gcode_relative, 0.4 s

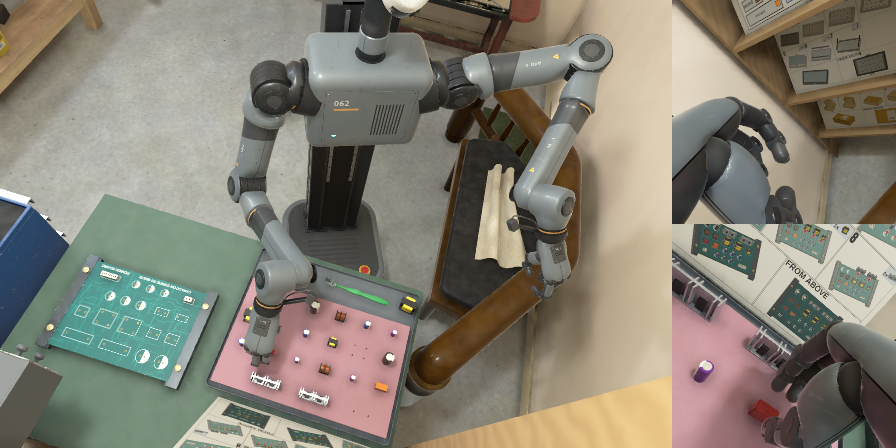R 584 -267 53, 0 0 -100, 92 -39 0, 24, tips 17 26 124, 25 66 125, 6 67 125, -13 40 67. L 511 378 183, 1 0 -100, -97 -26 -1, 11, tips 17 -28 107, 26 -65 109, 6 -44 75, -13 -40 66. Base. Camera 863 -225 1164, -48 13 -87, 11 99 8

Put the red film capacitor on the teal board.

T1 G91 G1 X1.5 Y1.5 Z-18.1 A0.0 B0.0 C0.0 S7.9
T1 M100 (thumb) 0.1 5.9 0.0
T1 M100 (index) -0.9 -9.7 -0.1
T1 M100 (middle) 0.0 -5.9 -1.0
T2 G91 G1 X0.0 Y0.0 Z0.0 A0.0 B0.0 C0.0 S10.8
